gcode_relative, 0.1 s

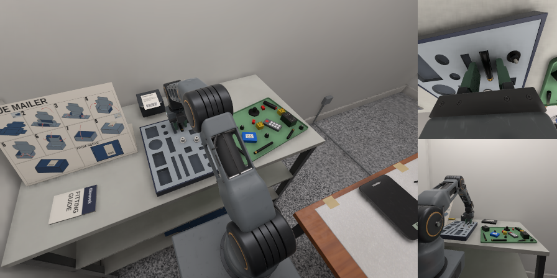R 629 42 43, 0 0 -100, 3 -100 0, 34. Base. Head -21 50. Camera 12 139 672, 60 -23 -77, -36 -93 0

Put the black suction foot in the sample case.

G91 G1 X-0.3 Y-0.8 Z3.8
